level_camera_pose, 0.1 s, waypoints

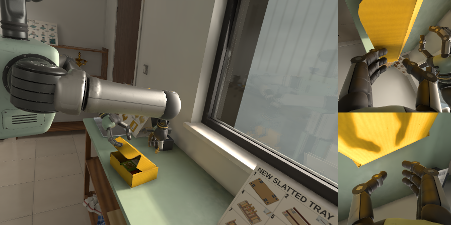R 8 534 1001, -12 96 24, -40 -26 88, 34, tips 0 -27 145, 23 25 146, 0 25 147, -23 25 147. L -150 474 916, 67 70 -24, 68 -45 58, 35, tips 0 27 144, 23 -25 147, 0 -25 146, -23 -25 146. Base. Camera 669, 5 31 95, 99 -15 0
R502633500488596524460474588034t500500500i500500500m500500500r500500500 L462618479567570476568455558035t500500500i500500500m500500500r500500500 B500500500

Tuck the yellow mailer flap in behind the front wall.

R501638504484596522467474591034r500499500 L463619479567570476568455558035
